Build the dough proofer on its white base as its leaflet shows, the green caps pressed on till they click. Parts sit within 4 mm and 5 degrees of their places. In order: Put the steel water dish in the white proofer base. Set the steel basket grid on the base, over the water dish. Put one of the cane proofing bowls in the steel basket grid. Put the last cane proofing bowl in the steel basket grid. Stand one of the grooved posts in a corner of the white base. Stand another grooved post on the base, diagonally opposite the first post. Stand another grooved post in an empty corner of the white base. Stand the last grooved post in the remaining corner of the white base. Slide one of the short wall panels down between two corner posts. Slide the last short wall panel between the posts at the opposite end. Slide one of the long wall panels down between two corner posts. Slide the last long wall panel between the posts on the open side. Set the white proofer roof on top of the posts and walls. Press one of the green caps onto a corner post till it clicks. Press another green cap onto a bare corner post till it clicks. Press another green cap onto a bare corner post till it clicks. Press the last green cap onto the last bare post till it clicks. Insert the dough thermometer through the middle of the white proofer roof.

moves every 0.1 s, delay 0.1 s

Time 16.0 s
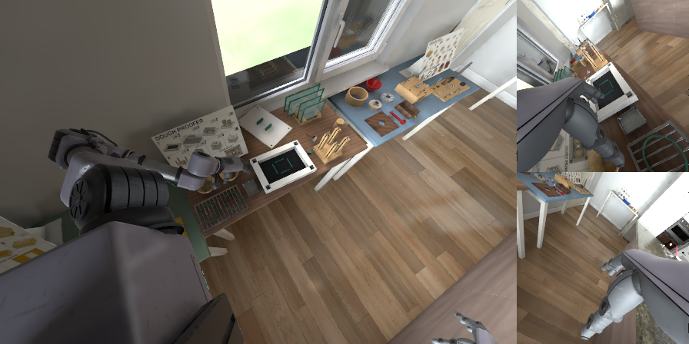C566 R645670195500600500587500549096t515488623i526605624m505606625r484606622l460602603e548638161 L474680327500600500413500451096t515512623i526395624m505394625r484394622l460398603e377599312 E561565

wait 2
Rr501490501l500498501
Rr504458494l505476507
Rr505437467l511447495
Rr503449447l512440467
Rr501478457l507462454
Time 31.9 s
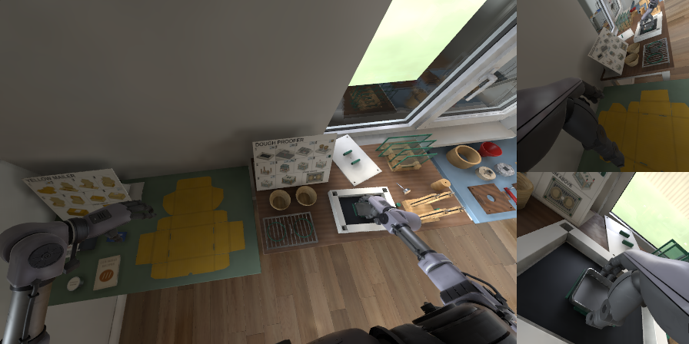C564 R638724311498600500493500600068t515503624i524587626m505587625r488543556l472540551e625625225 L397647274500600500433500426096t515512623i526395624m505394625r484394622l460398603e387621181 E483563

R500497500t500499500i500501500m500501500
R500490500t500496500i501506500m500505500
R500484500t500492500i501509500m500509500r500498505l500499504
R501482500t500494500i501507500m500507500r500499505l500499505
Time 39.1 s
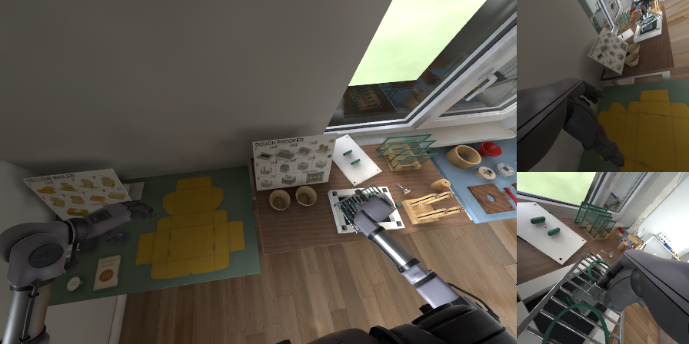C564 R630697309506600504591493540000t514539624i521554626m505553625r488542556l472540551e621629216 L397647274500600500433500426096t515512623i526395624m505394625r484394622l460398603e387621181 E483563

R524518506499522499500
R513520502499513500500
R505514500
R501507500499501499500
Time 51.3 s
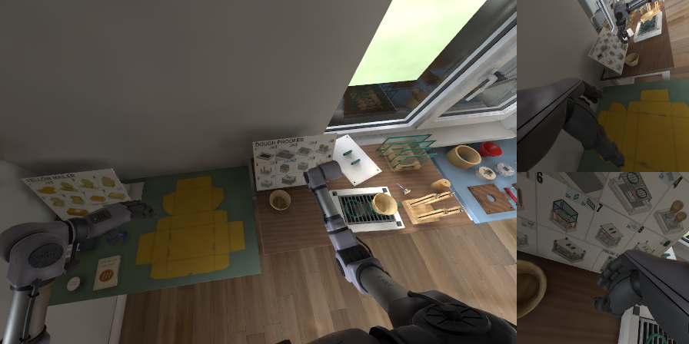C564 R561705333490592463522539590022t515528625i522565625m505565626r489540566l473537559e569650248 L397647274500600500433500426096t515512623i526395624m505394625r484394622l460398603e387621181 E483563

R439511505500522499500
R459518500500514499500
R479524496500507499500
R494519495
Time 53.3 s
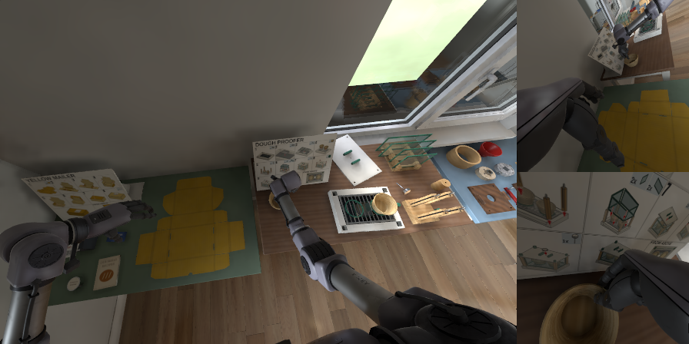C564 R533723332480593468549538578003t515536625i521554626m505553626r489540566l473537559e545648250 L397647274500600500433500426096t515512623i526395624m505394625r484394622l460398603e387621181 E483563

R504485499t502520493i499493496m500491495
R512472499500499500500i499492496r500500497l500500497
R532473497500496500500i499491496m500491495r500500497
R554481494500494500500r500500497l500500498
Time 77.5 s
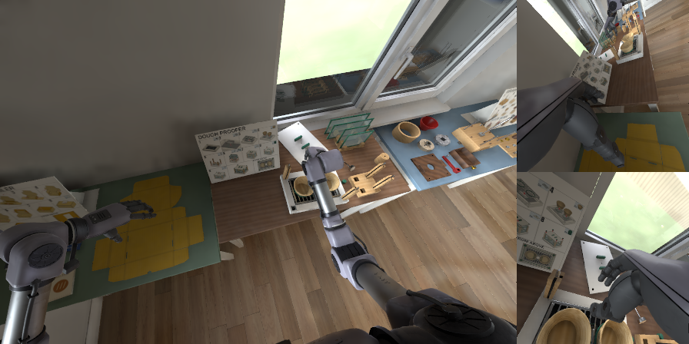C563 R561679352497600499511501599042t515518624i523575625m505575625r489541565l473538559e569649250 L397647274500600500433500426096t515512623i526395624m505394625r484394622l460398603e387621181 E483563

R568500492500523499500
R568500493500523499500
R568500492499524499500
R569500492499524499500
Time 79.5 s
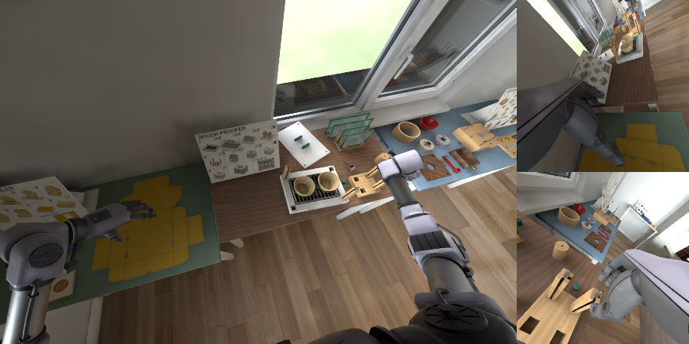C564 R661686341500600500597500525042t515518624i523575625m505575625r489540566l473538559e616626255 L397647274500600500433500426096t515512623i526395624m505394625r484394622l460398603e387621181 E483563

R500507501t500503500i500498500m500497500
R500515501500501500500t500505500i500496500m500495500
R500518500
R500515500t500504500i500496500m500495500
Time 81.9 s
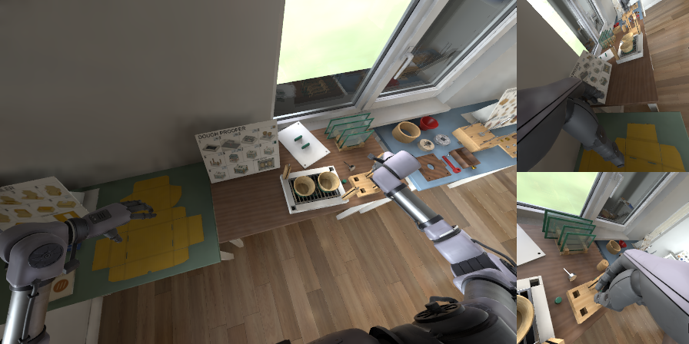C564 R625669340501600500560499580002t515537625i521555626m505555626r489540566l473538560e630616241 L397647274500600500433500426096t515512623i526395624m505394625r484394622l460398603e387621181 E483563

R439491495500462501500t502515495i499492497m500493497r500500499l500500499
R441492493500462501500t504531485i499483492m500485492r500500497l500500497
R444493491500462501500t505533482i498481491m500484490
R447493490500463501500t504526487i499484493m500488493r500500497l500500497
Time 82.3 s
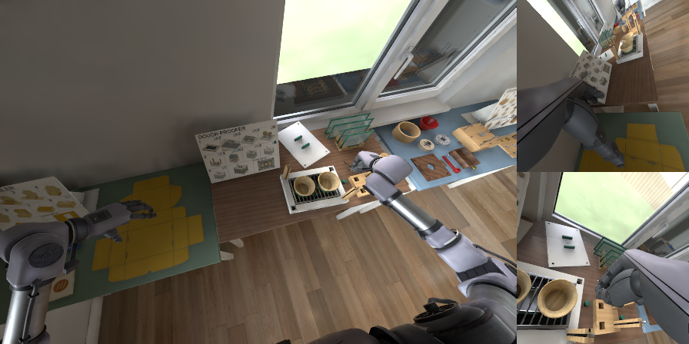C564 R600665338501600500511500599000t514545623i521552625m505549624r489540564l473538558e631615238 L397647274500600500433500426096t515512623i526395624m505394625r484394622l460398603e387621181 E483563

R450493489500463501500t503516492i499489495m500493496r500500497l500500498
R451494488500462501500t501508496i499493497m500498499r500500497l500500498
R453496487499462501500t500499499i500498499m500502501r500500497l500500498
R455496485499462501500r500501497l500500498
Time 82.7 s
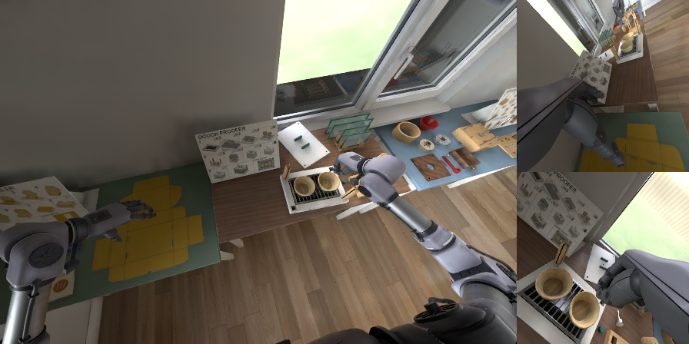C564 R580663332501600500459500591000t515544623i521552625m505549624r489540560l473538555e629618238 L397647274500600500432500426096t515512623i526395624m505394625r484394622l460398603e387621181 E483563

R458496484500462501500i500499500l500501498
R460497482500462501500r500501500l500501499
R462498481499462501500l500501500
R464499479499462501500i500498499r500500502l500500501
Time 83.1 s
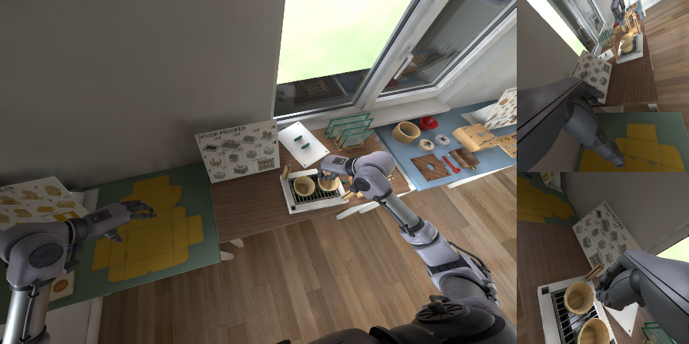C564 R563662325501600500418501558000t515542623i521553626m505550624r488541558l473539553e623625241 L397647274500600500432500426096t515512623i526395624m505394625r484394622l460398603e387621181 E483563

R468500478500462501500
R470502477500462501500l500500501
R473507477499464501500
R478522481499470500500
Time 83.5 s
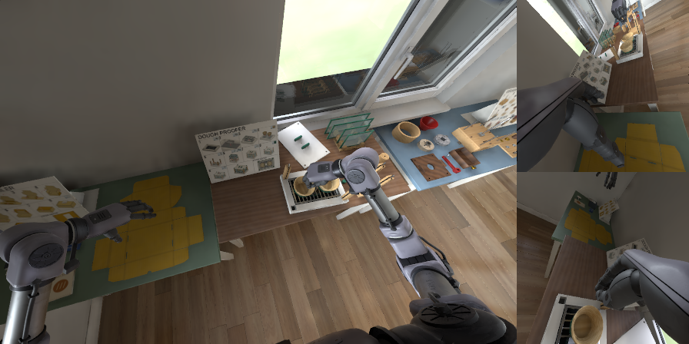C564 R550662316500600501400500508000t515542623i521552626m505550624r488541560l473539554e610635246 L397647274500600500432500426096t515512623i526395624m505394625r484394622l460398603e387621181 E483563

R485537486499478500500
R490544491499487500500
R496540496500494500500
R499529499i500498499
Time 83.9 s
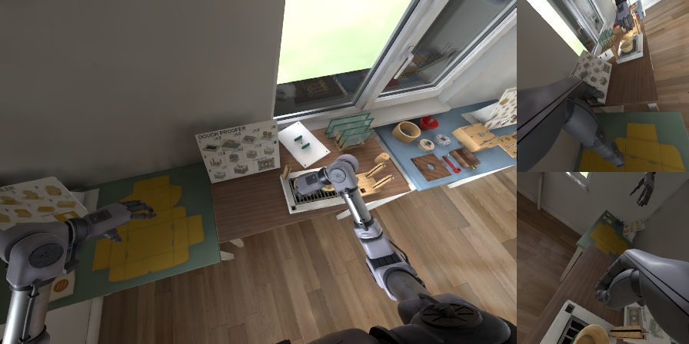C564 R545677311500600500402500481000t515542623i521552626m505550624r488541560l473539554e593645244 L397647274500600500432500426096t515512623i526395624m505394625r484394622l460398603e387621181 E483563

R500517500500500500500
R500507500
hold
Ri500497500
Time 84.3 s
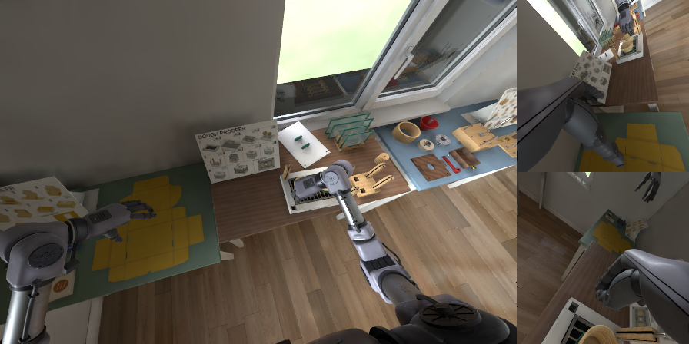C564 R545683310500600500402500481000t515542623i521552625m505550624r488541560l473539554e589647242 L397647274500600500433500426096t515512623i526395624m505394625r484394622l460398603e387621181 E483563

R500500500t500503500m500499500
R501499500500501500500t500502500m500500501
R508490502500506500500t500496500i500504500m500506501r500500502l500499501
R517481505500512500500t499484501i501515501m500517501r500499504l500499504
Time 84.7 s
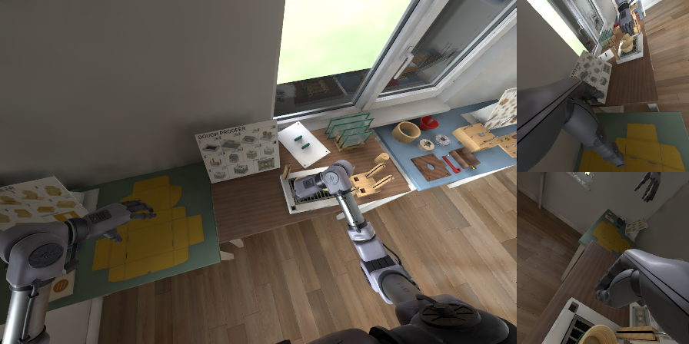C564 R545683310500600500402500482000t515542623i521552626m505550625r488541560l473539554e590647242 L397647274500600500433500426096t515512623i526395624m505394625r484394622l460398603e387621181 E483563

R532485508500522500500t500477501i502522500m500522501r500499505l500499504
R542494511500531500500i502519500m500519500r500499504l500500504
R548500511500536500500i501511499l500500502
R549501513500538501500
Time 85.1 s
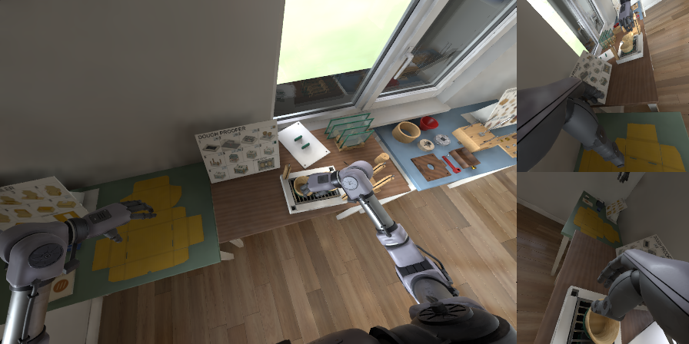C564 R559678314501600500401501516038t514520624i523573626m505573626r489540565l473538559e609637239 L397647274500600500433500426096t515512623i526395624m505394625r484394622l460398603e387621181 E483563

R550501513501538501500i500500499
R550501513501537500500
R549501513501536500500
R549501513501537500500
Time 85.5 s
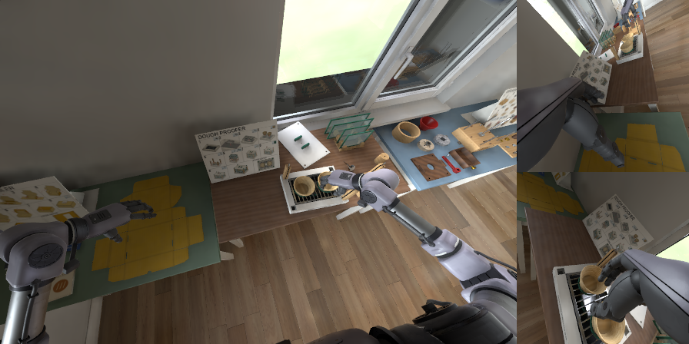C564 R579678319500600499424501565042t514518624i523574625m505575626r489540566l473538560e632615234 L397647274500600500433500426096t515512623i526395624m505394625r484394622l460398603e387621181 E483563

R549501513501537500500
R549501513501538500500
R549501513501538500500
R549501512500537499500
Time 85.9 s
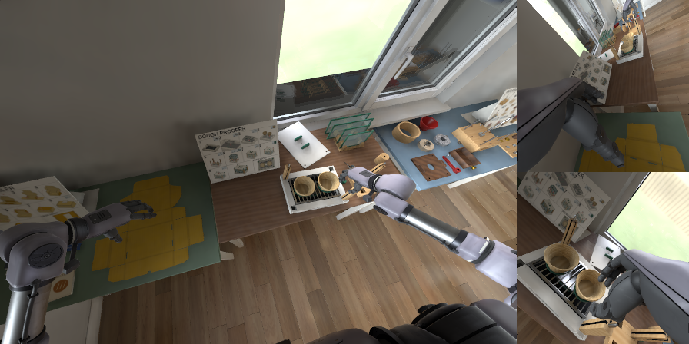C564 R599678325499600500467500594042t514518624i523574625m505575626r489540566l473538560e640599234 L397647274500600500433500426096t515512623i526395624m505394625r484394622l460398603e387621181 E483563

R551501513500537499500
R551501513501537499500
R551501513501538499500
R552501513500539499500
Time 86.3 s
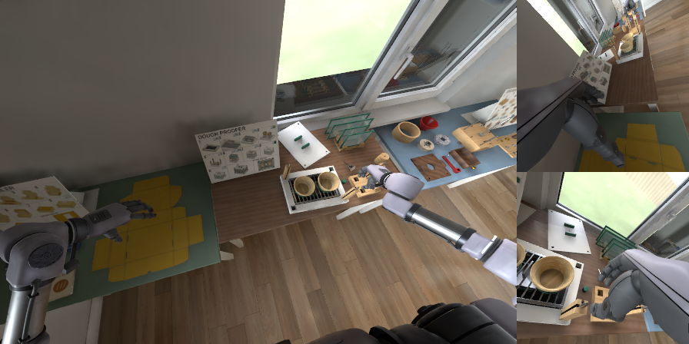C564 R619679330499600500518500598042t514518624i523574625m505575626r489540566l473538560e641596235 L397647274500600500433500426096t515512623i526395624m505394625r484394622l460398603e387621181 E483563

R551501513500538499500
R551501513500538499500
R550501512500538499500
R550501512500538499500
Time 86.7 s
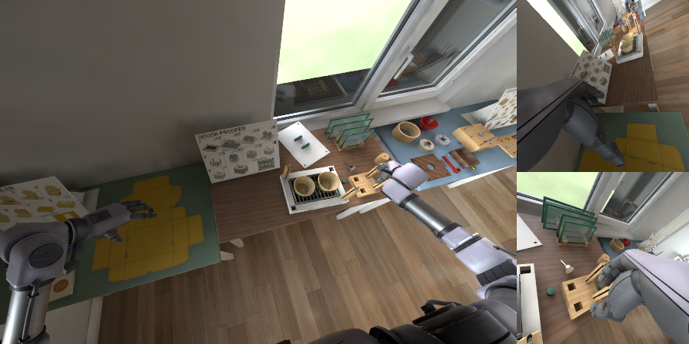C564 R640679336499600500566501575042t514518624i523574625m505575626r489540566l473538560e636608236 L397647274500600500433500426096t515512623i526395624m505394625r484394622l460398603e387621181 E483563

R548502511500537499500
R545506511500534499500
R530516507499524499500
R514525503499513499500
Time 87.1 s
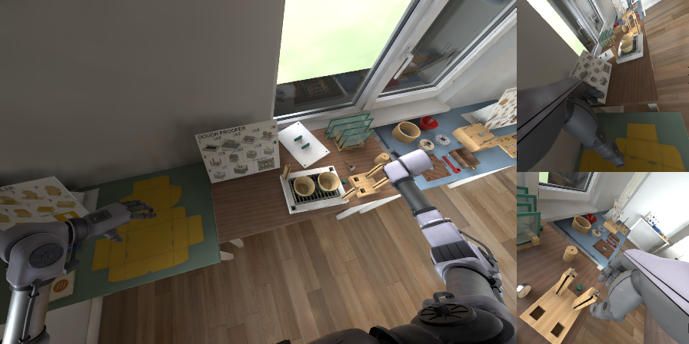C564 R659680341499600501594501535042t514518624i523574625m505575626r489540566l473538560e624621248 L397647274500600500433500426096t515512623i526395624m505394625r484394622l460398603e387621181 E483563

R503520500
hold
hold
hold
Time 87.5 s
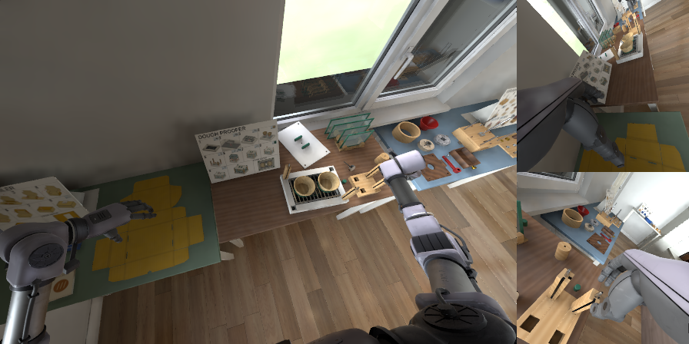C564 R661686341500600500596500529042t514518624i523574625m505575626r489540566l473538560e617625254 L397647274500600500432500426096t515512623i526395624m505394625r484394622l460398603e387621181 E483563

R499502499
hold
R500505500t501504500i500497500m500496500
R500512500500501500500t501506500i500496500m500495500
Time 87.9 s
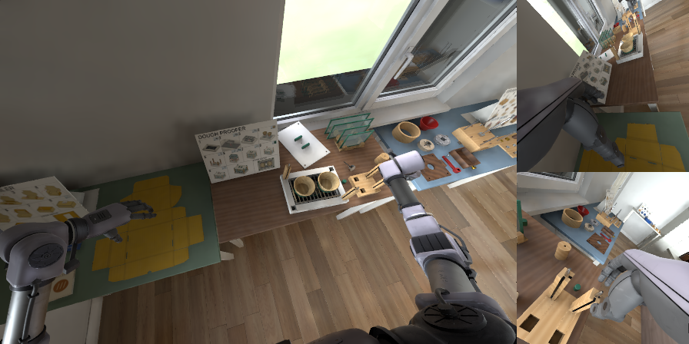C564 R661686341500600500596500529042t514518624i523574625m505575626r489540566l473538560e616626254 L397647274500600500433500426096t515512623i526395624m505394625r484394622l460398603e387621181 E483563

R499517500i500496500m500495500
R499517499t500505500i500496500m500495500
R500514500t500504500i500496500m500495500
R500509500t500504500i500496500m500495500
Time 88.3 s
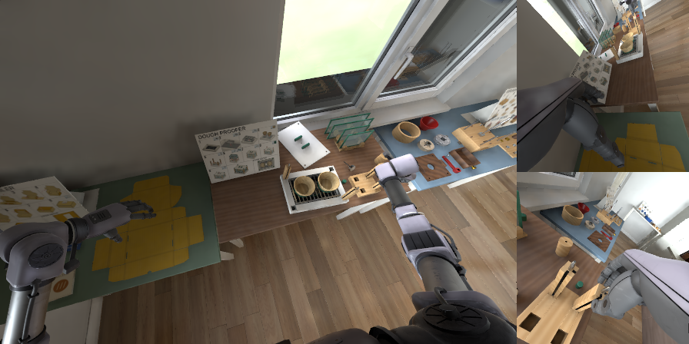C564 R661693341500600500596500528029t515525624i522569625m505568626r489540566l473538560e613628256 L397647274500600500433500426096t515512623i526395624m505394625r484394622l460398603e387621181 E483563

R500505500t500504500i500496500m500494500
Rt500504500i500496500m500494500
Rt499500500i500496500m500499500
Ri500498500
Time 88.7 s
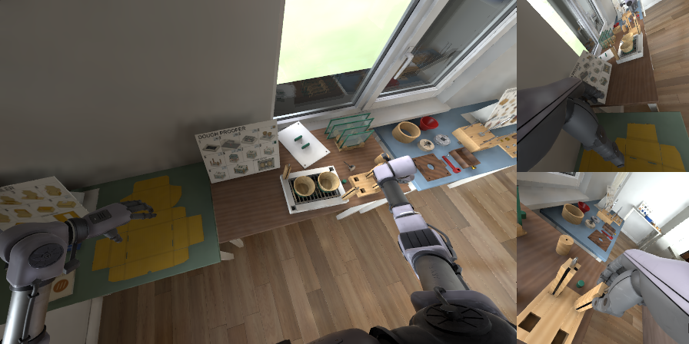C564 R661695341500600500596500528022t515528625i522565625m505563626r489540566l473538560e611629257 L397647274500600500433500426096t515512623i526395624m505394625r484394622l460398603e387621181 E483563

Rt502518495i499493498m500491496r500500499l500500499
Rt504536486i499485495m500482492r500500497l500500497
Rt506546476i498478491m500477488
Rt506544476r500500497
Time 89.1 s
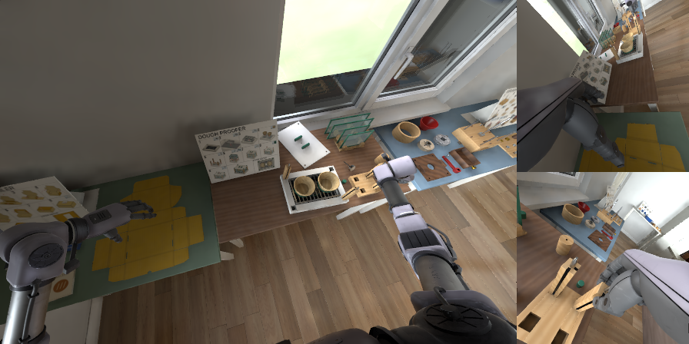C564 R661695341500600500596500528018t515530624i522564625m505562625r489540564l473538558e611629257 L397647274500600500433500426096t515512623i526395624m505394625r484394622l460398603e387621181 E483563

Ri498477490m500476487r500500497l500500498
R500493500l500500498
R500481500r500500497l500500498
R500466500r500501497l500500498
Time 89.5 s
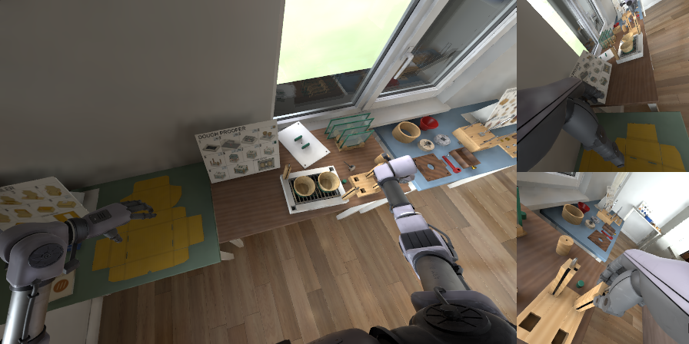C564 R661693341500600500596500528017t514531624i522563625m505562625r489540561l473538555e612629257 L397647274500600500433500426096t515512623i526395624m505394625r484394622l460398603e387621181 E483563

R498455501500499500500
R489450501499494500500t507543476r500501498l500501498
R474450501499486500500
R456459500499477501500
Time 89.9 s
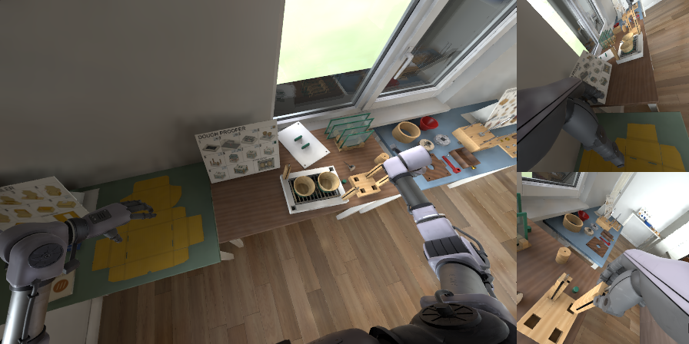C563 R658675341501600500594499533017t514531624i522564625m505562625r488541557l473538553e622622251 L397647274500600500433500426096t515512623i526395624m505394625r484394622l460398603e387621181 E483563

R442477500499470501500r500501499l500501498
R434490500499466501500
R432495499500464502500
R435495497500463502500
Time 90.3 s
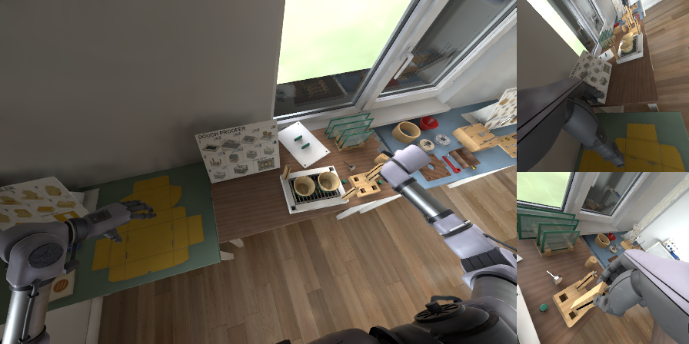C564 R634666341501600500572499569017t514531624i522564625m505562625r488542556l472540551e633611243 L397647274500600500433500426096t515512623i526395624m505394625r484394622l460398603e387621181 E483563

R437496496499463501500
R439497495500463501500
R440498494500463501500
R446499492500464501500
